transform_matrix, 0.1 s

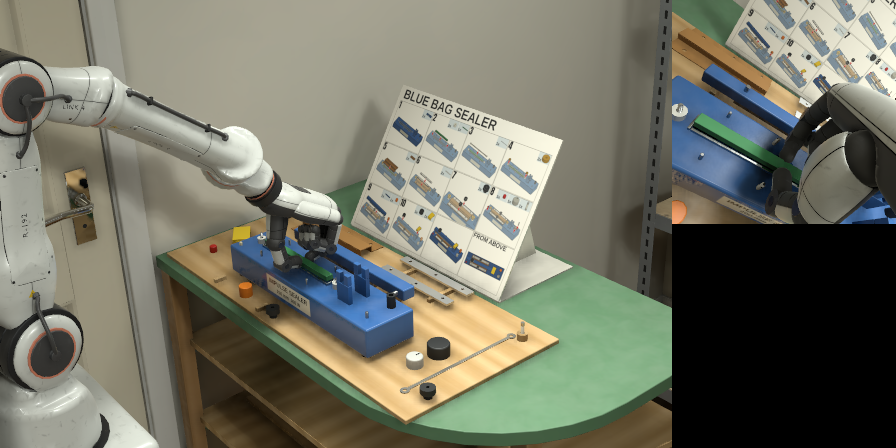R 584 79 72, 2 2 -100, 100 -4 2, 0, tips 25 51 154, 26 81 157, 9 64 89, -14 61 79, -31 60 72. Base. Camera -321 -1293 960, 52 73 -44, 80 -60 -5
matrix: 0.035 0.999 0.018 0.584 0.999 -0.035 0.020 0.079 0.021 0.018 -1.000 0.072; gripper: 0.000; thumb: 0.025 0.051 0.154; index: 0.026 0.081 0.157; middle: 0.009 0.064 0.089; ring: -0.014 0.061 0.079; little: -0.031 0.060 0.072
base: 0.000 0.000 0.000

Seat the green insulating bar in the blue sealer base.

matrix: 0.035 0.999 0.018 0.584 0.999 -0.035 0.020 0.079 0.020 0.017 -1.000 0.072; gripper: 0.002; thumb: 0.024 0.049 0.154; index: 0.026 0.082 0.157; ring: -0.014 0.060 0.079; little: -0.031 0.059 0.072
